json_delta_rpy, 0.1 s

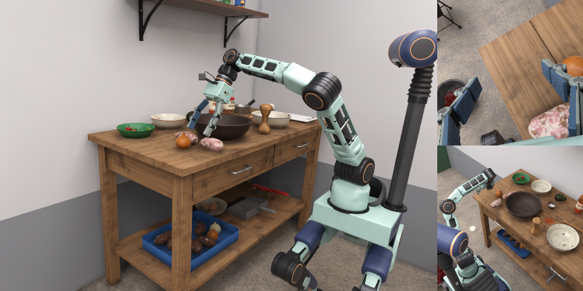R 374 -458 690, 49 -14 -86, -26 -97 1, 100. Camera 1186 296 946, -75 -61 -28, -64 77 5

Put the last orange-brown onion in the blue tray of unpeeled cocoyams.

{"arm": {"position": {"x": -11.7, "y": -20.9, "z": 4.1}, "rotation": {"roll": 0.2, "pitch": -0.1, "yaw": -0.6}}}
